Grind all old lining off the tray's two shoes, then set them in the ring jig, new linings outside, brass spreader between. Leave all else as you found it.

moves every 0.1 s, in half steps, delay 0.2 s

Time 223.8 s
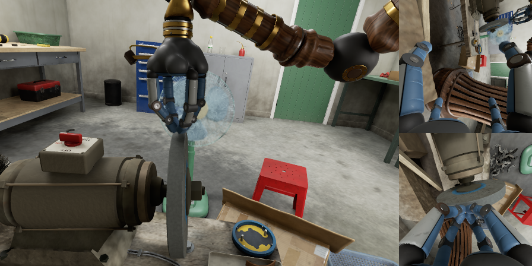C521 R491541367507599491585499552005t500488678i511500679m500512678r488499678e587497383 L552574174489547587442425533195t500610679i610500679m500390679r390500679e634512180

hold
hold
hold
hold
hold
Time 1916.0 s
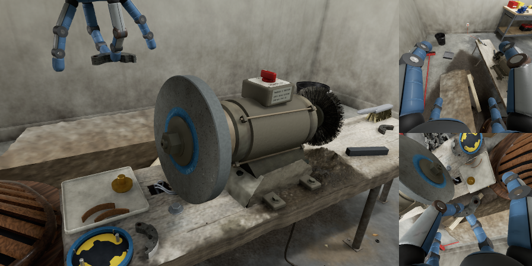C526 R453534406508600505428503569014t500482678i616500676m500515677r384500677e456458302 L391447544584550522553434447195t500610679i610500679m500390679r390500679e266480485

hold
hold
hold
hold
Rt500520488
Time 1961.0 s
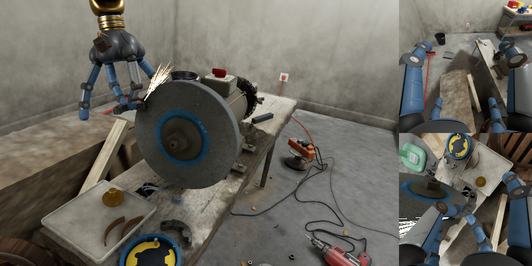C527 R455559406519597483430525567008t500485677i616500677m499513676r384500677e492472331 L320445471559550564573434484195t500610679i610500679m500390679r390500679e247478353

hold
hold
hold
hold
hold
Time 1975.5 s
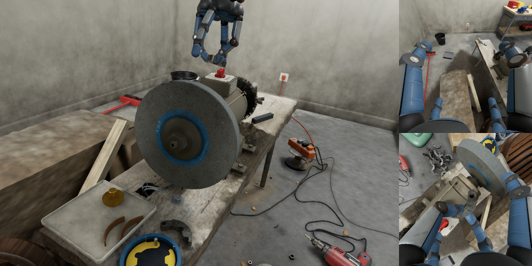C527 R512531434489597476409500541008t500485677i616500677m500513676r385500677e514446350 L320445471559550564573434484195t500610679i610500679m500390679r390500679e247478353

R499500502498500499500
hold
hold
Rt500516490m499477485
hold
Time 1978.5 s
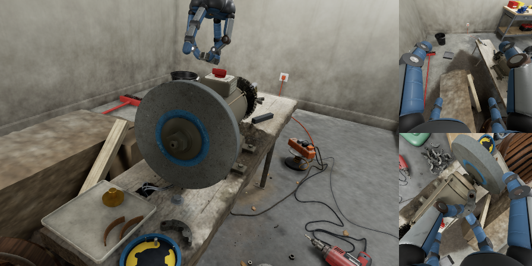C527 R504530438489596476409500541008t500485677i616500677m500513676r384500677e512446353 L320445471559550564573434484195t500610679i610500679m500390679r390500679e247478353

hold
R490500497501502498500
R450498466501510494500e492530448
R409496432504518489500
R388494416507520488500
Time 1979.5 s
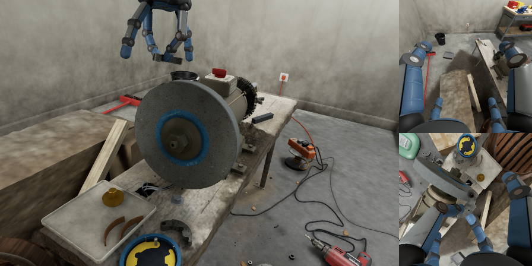C527 R470528412498599486422507562008t500485677i616500677m500513676r384500677e504461325 L320445471559550564573434484195t500610679i610500679m500390679r390500679e247478353

R408556484501562482500e461536501
R427560501500560484500e457540513
R457540504500538491500e469528503
R485514503
hold
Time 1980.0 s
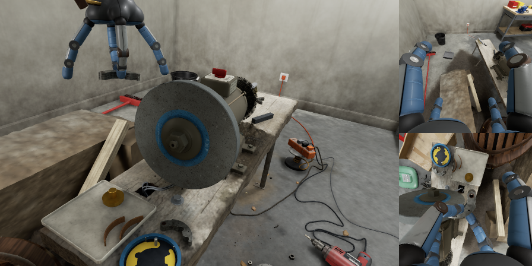C527 R449540407506599487460514591008t500485677i616500677m500513676r384500677e493471326 L320445471559550564573434484195t500610679i610500679m500390679r390500679e247478353

hold
hold
R497500501498500499500
hold
hold
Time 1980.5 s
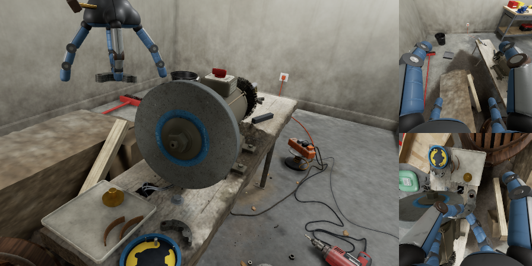C527 R449540407506599487461514591008t500485677i616500677m500513676r384500677e493471326 L320445471559550564573434484195t500610679i610500679m500390679r390500679e247478353

R498502504500500500500
hold
hold
R517520498493500496500
R534538496487498495500
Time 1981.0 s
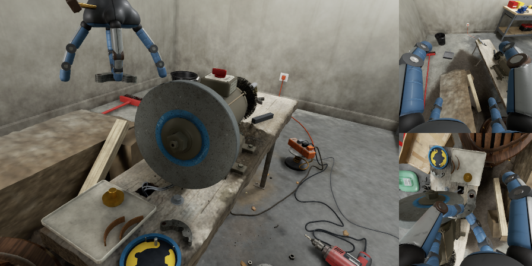C527 R449540407506599487461514591008t500485677i616500677m500513676r384500677e493471326 L320445471559550564573434484195t500610679i610500679m500390679r390500679e247478353

R539544496487498495500
R534540496489498494500
R527530496493498496500
R519520499
R511510501
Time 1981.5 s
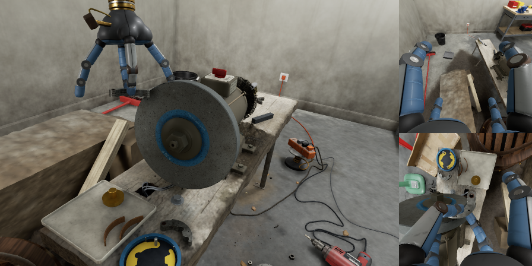C527 R458550405510597477460525588008t500485677i616500677m500513676r384500677e494471329 L320445471558550564573434484195t500610679i610500679m500390679r390500679e247478353

R504504502
hold
hold
hold
hold
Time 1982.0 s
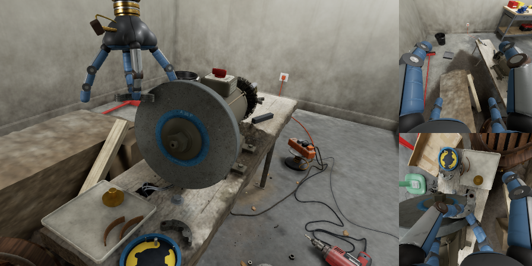C527 R460551405510597477460525588008t500485677i616500677m500513676r384500677e494470328 L320445471559550564573434484195t500610679i610500679m500390679r390500679e247478353

hold
R498500504
hold
hold
R499500502
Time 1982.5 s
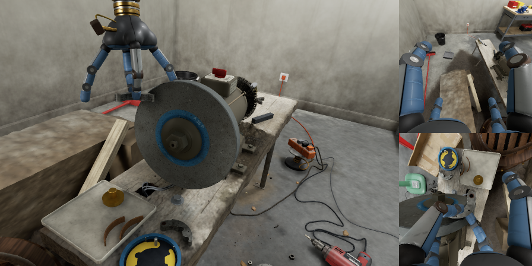C527 R460551405510597477460525588008t500485677i616500677m500513676r384500677e494470328 L320445471559550564573434484195t500610679i610500679m500390679r390500679e247478353

hold
hold
hold
hold
hold
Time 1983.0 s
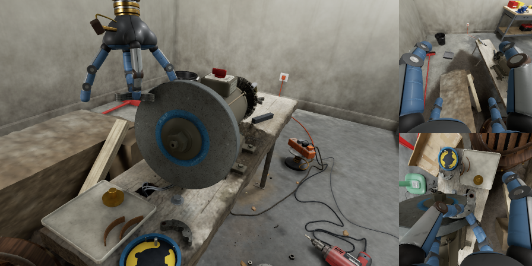C527 R460551405510597477460525588008t500485677i616500677m500513676r384500677e494470328 L320445471559550564573434484195t500610679i610500679m500390679r390500679e247478353

hold
hold
hold
hold
hold
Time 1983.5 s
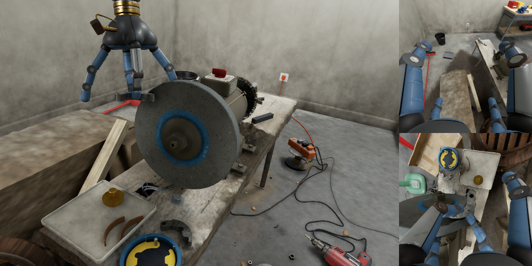C527 R460551405510597477460525588008t500485677i616500677m500513676r384500677e494470328 L320445471559550564573434484195t500610679i610500679m500390679r390500679e247478353

hold
R501502507
R501502510501500498500
R501502510
R502502508
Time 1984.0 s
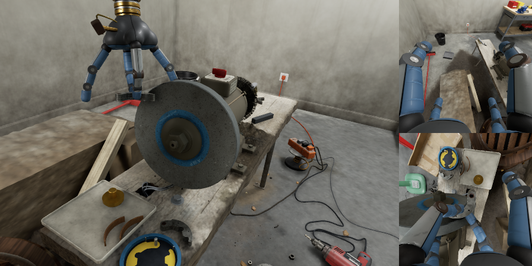C527 R460551406511597478460525588008t500485677i616500677m500513676r384500677e494470329 L320445471559550564573434484195t500610679i610500679m500390679r390500679e247478353

R502502508
R501500507
R499500506
hold
hold
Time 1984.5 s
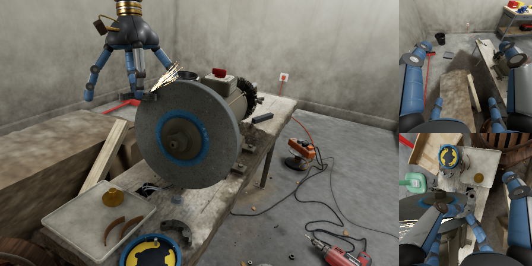C527 R461551407511597478460525588008t500484678i616500677m499512676r384500677e494471330 L320445471559550564573434484195t500610679i610500679m500390679r390500679e247478353

Rt500518489m502479486
hold
hold
hold
hold
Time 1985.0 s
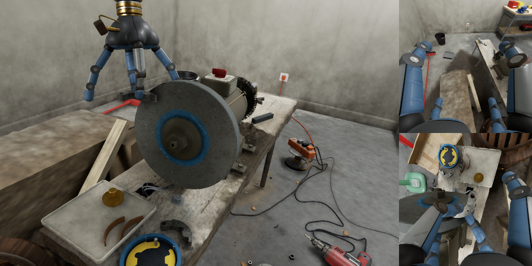C527 R461551407511597478460525588008t500484678i616500677m498512676r384500677e494471330 L320445471559550564573434484195t500610679i610500679m500390679r390500679e247478353

hold
R500502504
Rm503479486
hold
R497500501
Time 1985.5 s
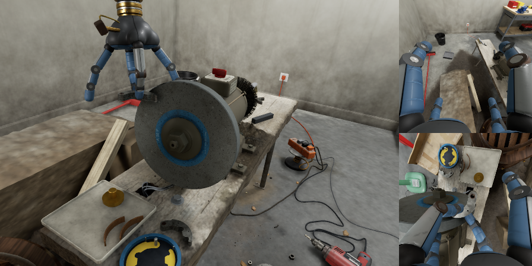C527 R461551408511597478460525588008t500484678i616500677m499512676r384500677e494471330 L320445471559550564573434484195t500610679i610500679m500390679r390500679e247478353

hold
hold
hold
hold
R500502504
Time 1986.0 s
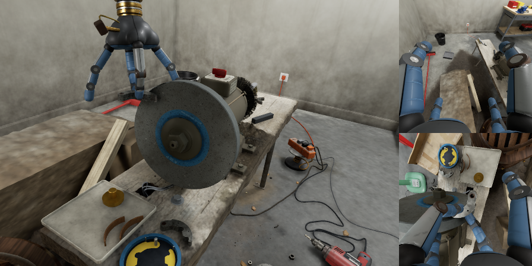C527 R461551408511597478460525588008t500484678i616500677m499512676r384500677e494471330 L320445471559550564573434484195t500610679i610500679m500390679r390500679e247478353

hold
Rt499519488m503480487
hold
hold
hold
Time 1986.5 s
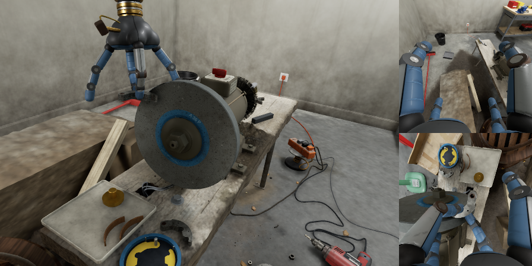C527 R461551408511597478460525588008t500484678i616500677m499512676r384500677e494471331 L320445471559550564573434484195t500610679i610500679m500390679r390500679e247478353

hold
R498500504
R500500504
hold
hold
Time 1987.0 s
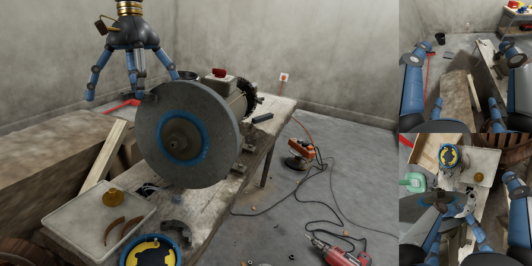C527 R461551408511597478460525588008t500484678i616500677m499512676r384500677e494471331 L320445471559550564573434484195t500610679i610500679m500390679r390500679e247478353

hold
Rt499519488m504481487
hold
hold
hold
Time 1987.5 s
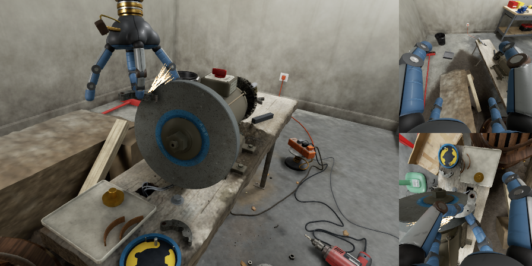C527 R462551408511597477461525588008t500484678i616500677m499512676r384500677e494471331 L320445471559550564573434484195t500610679i610500679m500390679r390500679e247478353

R499502506
hold
Rt499520488m504481488
Rt499520487
hold
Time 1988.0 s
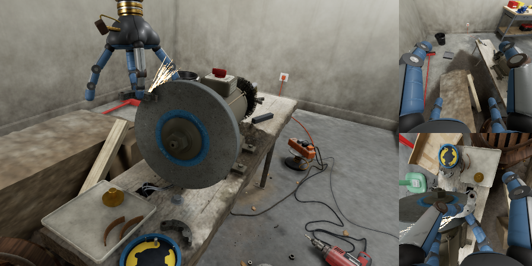C527 R461551408511597477461525588008t500484678i616500677m499511676r384500677e494471331 L320445471559550564573434484195t500610679i610500679m500390679r390500679e247478353

hold
hold
hold
hold
R496500495e510492485
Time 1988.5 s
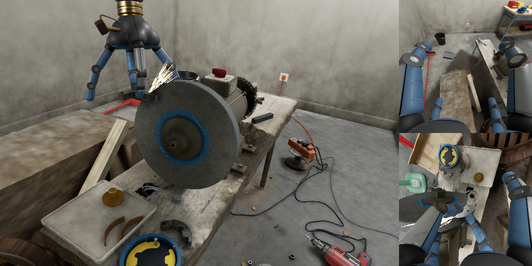C527 R461551408511597477461525588008t500484678i616500677m499512676r384500677e494471331 L320445471559550564573434484195t500610679i610500679m500390679r390500679e247478353

R492500486499500502500e511492481
R491500484
R492498486
R485490494
R480484503
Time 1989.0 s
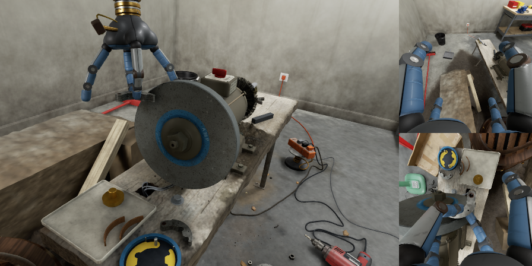C527 R460551405510597477460525588008t500484678i616500677m502512677r384500677e494470329 L320445471559550564573434484195t500610679i610500679m500390679r390500679e247478353

R485488506
hold
hold
hold
Rt499519488m499480486
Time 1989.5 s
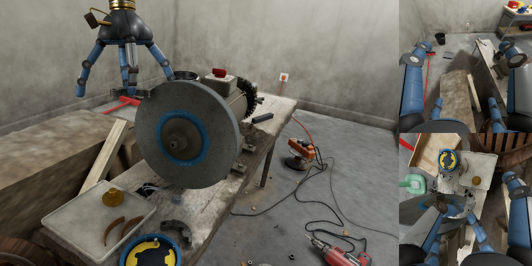C527 R457548405510597477460525588008t500485677i616500677m503513677r384500677e494471329 L320445471559550564573434484195t500610679i610500679m500390679r390500679e247478353

hold
hold
hold
hold
hold
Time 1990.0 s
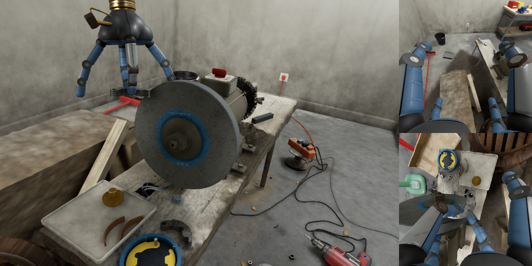C527 R457548405510597477460525588008t500486677i616500677m502513677r384500677e494471329 L320445471559550564573434484195t500610679i610500679m500390679r390500679e247478353

hold
R481464497
R467432489502494501500t499517489m498478486e525478496
R466434475508468507500e554452480
R474456461516440513500e573432453
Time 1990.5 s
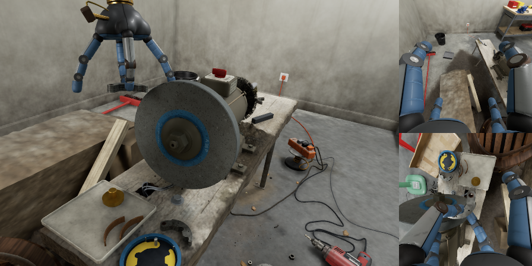C527 R454541404510597478459524588008t500486677i616500677m502513677r384500677e495469329 L320445471559550564573434484195t500610679i610500679m500390679r390500679e247478353

R478472452519428515500e576420439
R481480451520424513500e560428423
R480484453519422511500e524458393
R481484455519428506500e496478377
R488490473512456502500e493486412
